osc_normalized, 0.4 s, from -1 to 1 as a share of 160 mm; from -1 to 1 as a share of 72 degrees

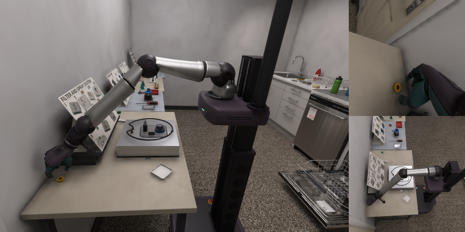R 770 202 47, 24 -24 -94, 71 71 0, 27, tips 15 18 124, 15 76 125, 6 43 74, -10 41 66, -22 39 60. Base. Camera 376 847 589, -10 -91 -40, -99 9 6

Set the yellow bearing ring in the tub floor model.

[-0.003, 0.005, -0.134, 0.000, 0.000, 0.000, 0.44, 0.000, 0.000, 0.000, 0.000, 0.000, 0.000, 0.000, 0.000, 0.000, 0.000, 0.000, 0.000, 0.000, 0.000, 0.000, 0.000, 0.000, 0.000]
